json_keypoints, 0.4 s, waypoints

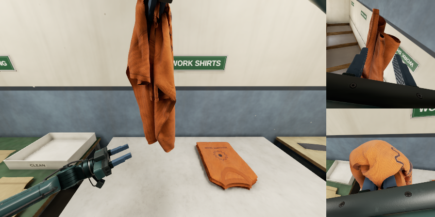R 520 26 1605, 85 31 -42, 35 -94 1, 9. L 489 155 1122, 46 -88 13, 89 46 0, 49. Base. Head 0 22. Camera 122 0 1470, 93 0 -37, 0 -100 0
{"right": {"points": [417.7, -11.4, 1656.4, 514.6, 39.9, 1605.3, 524.8, 12.5, 1605.5]}, "left": {"points": [433.7, 260.9, 1106.4, 519.4, 171.4, 1122.2, 458.0, 139.4, 1122.6]}, "base": [0.0, 0.0, 0.000], "head": [-0.001, 0.384]}

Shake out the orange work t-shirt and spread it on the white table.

{"right": {"points": [417.4, -11.5, 1656.6, 514.9, 38.2, 1605.8, 523.9, 14.0, 1605.9]}, "left": {"points": [452.7, 222.8, 1112.6, 536.0, 132.5, 1129.2, 481.0, 103.2, 1129.0]}, "base": [-0.1, -0.1, 0.000], "head": [-0.001, 0.386]}
